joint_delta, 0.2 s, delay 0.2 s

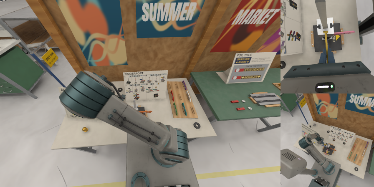R joints -76 42 -34 115 6 47 -50, 360 253 172, 1 -42 -91, -100 -2 0, 5. Torso joints 590. Base. Camera -2 146 834, 60 -3 -80, -6 -100 0

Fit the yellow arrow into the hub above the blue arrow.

R503499501502502495497525 B500500500
